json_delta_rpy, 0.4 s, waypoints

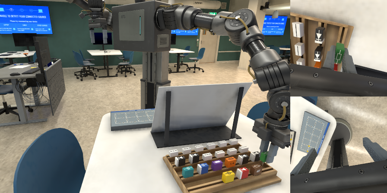R 300 -98 455, 0 0 -100, 0 -100 0, 110. L 284 794 90, 0 0 -100, 56 83 0, 16. Base. Camera 936 812 479, -71 -62 -32, -66 75 0

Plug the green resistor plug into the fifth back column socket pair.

{"right": {"position": {"x": 0.4, "y": -0.8, "z": -0.1}, "rotation": {"roll": 0.1, "pitch": 0.0, "yaw": 0.0}}, "left": {"position": {"x": 90.7, "y": -104.5, "z": 67.4}, "rotation": {"roll": -2.1, "pitch": 1.3, "yaw": -6.8}, "grip": 0.00}}
